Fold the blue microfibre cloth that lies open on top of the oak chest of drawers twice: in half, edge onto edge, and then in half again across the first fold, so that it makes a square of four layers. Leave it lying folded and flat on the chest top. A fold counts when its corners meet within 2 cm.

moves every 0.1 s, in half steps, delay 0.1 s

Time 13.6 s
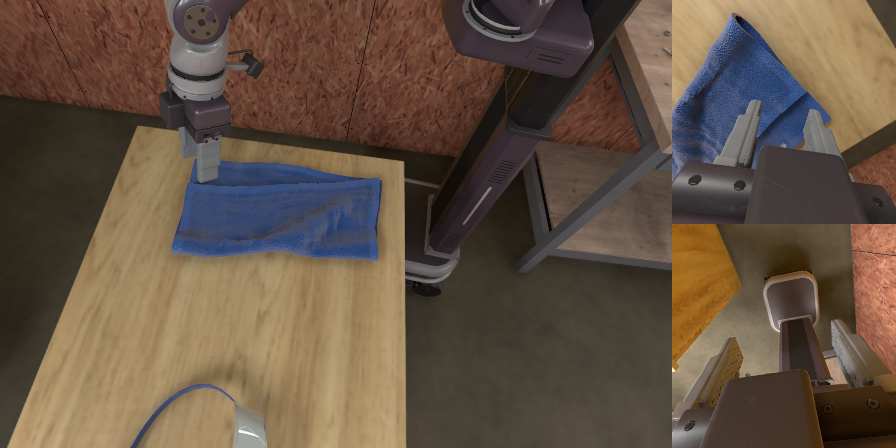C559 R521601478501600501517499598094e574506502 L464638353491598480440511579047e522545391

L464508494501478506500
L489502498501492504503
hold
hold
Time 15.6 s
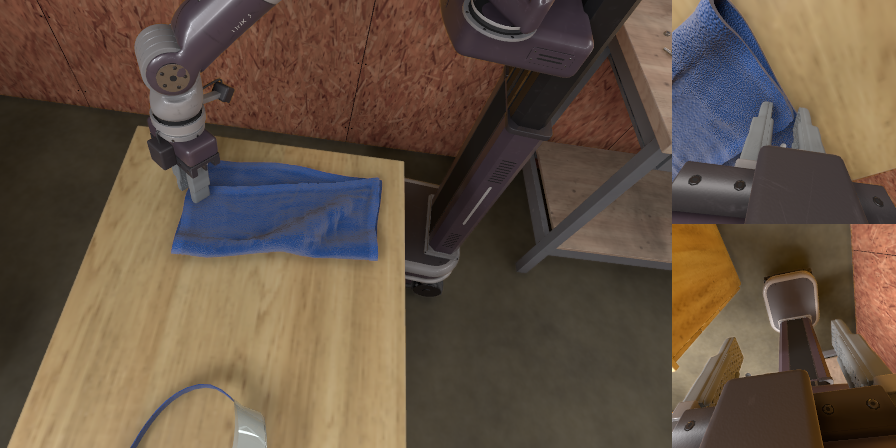C559 R521600478501600501517499598094e574506502 L462653352500599488428509568024e516562387

L511498493
L511498493500500500493
L509498496500500500493
hold
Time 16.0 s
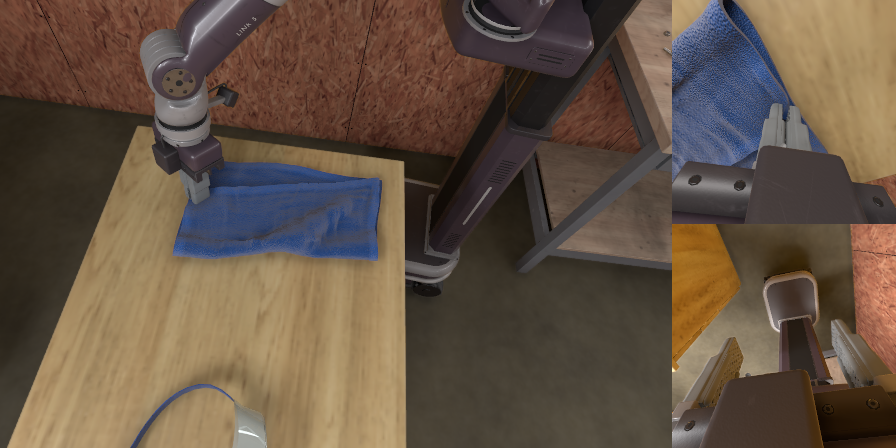C559 R521601478501600501517499598094e574506502 L464653350500599488428509568006e517561386

hold
hold
L503478505
L502460508
L498452519496502499495
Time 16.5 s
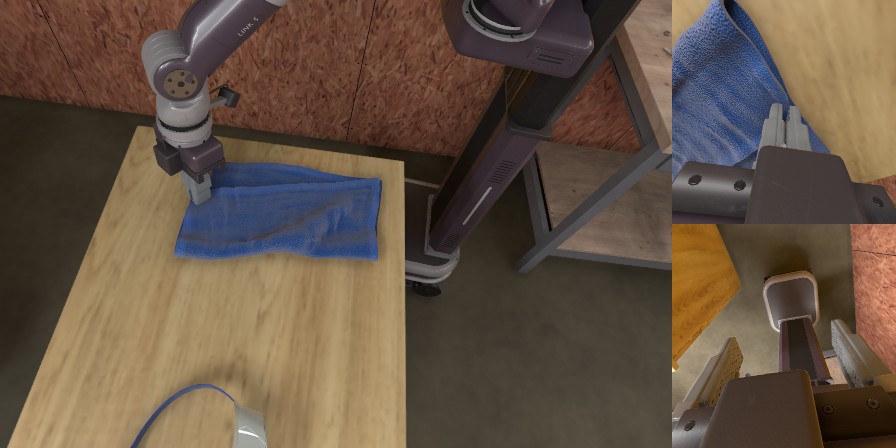C559 R521601478501600501517499598094e574506502 L464652350500599487428509568005e518560386

L495456532489504498500
L492468545485508496500
L491482556480510493500
L491496554482510492500
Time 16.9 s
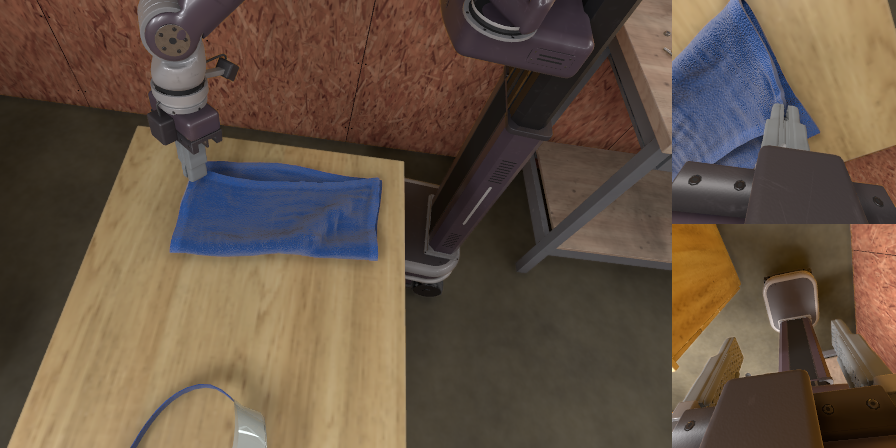C559 R521600478501600501517499598094e574506502 L463644356501598481430514570003e518553392

L492506545484508494500
L496506526
L500502510498502499500
hold
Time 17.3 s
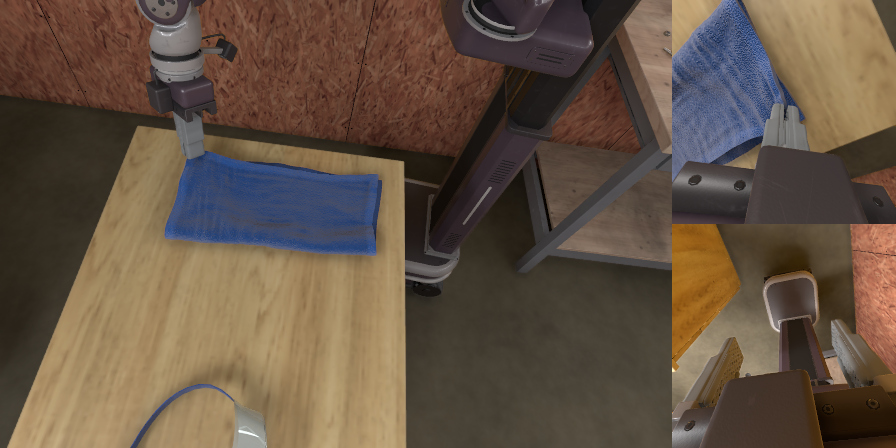C559 R521601478501600501517499598094e574506502 L461644365504595470435525571003e515552400

hold
hold
hold
hold
